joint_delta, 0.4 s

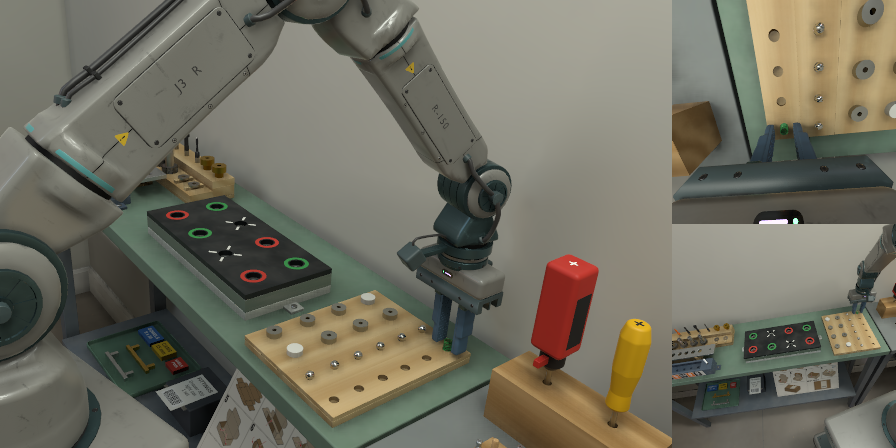R joints 13 45 -7 96 8 40 -11, 576 -173 33, 0 0 -100, 23 97 0, 26. Torso joints 530. Base. Camera -146 -526 552, 72 56 -42, 63 -77 6

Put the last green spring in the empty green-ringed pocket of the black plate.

R500500500500500500500481 B500500500
